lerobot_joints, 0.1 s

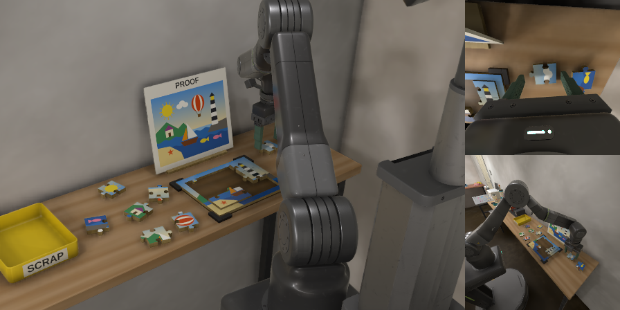R joints 22 59 58 0 63 -38, 634 -297 33, 0 0 -100, 29 -96 0, 75. Torso joints 418. Base. Camera -574 586 822, 73 -47 -49, -51 -86 5
{"j1.pos": 21.7, "j2.pos": 58.8, "j3.pos": 57.9, "j4.pos": 0.3, "j5.pos": 63.2, "j6.pos": -38.5, "grip.pos": 68, "t1.pos": 418.4, "forward.pos": 0.0, "left.pos": 0.0, "turn_left.pos": 0.0}

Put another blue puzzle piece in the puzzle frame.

{"j1.pos": 21.7, "j2.pos": 59.4, "j3.pos": 57.8, "j4.pos": 0.3, "j5.pos": 62.7, "j6.pos": -38.5, "grip.pos": 68, "t1.pos": 418.4, "forward.pos": 0.1, "left.pos": 0.0, "turn_left.pos": 0.0}
